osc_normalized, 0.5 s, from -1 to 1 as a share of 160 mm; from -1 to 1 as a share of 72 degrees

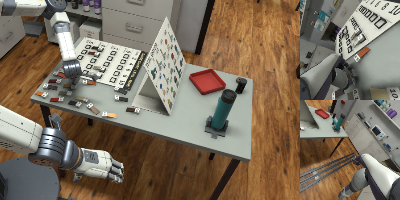R 418 -450 1087, 0 0 -100, 100 0 0, 96, tips 15 -12 123, 21 106 124, 4 106 125, -13 107 122, -28 104 102. L 389 213 823, -25 8 -97, -31 -95 0, 14, tips 15 -27 125, 15 -67 126, 6 -44 74, -10 -40 66, -21 -39 60. Base. Camera 388 -856 1827, 25 64 -72, 96 -27 9

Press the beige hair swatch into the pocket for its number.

[0.000, 0.000, 0.000, 0.000, 0.000, 0.000, -1.00, 0.000, 0.000, 0.000, 0.000, 0.000, 0.000, 0.000, 0.000, 0.000, 0.000, 0.000, 0.000, 0.000, 0.000, 0.000, -0.002, 0.001, -0.005, 0.000, 0.000, 0.000, 1.00, 0.006, -0.075, -0.027, 0.012, 0.081, -0.026, 0.001, 0.001, -0.019, 0.000, 0.000, -0.013, -0.002, 0.000, -0.020, 0.000, 0.000, 0.000]
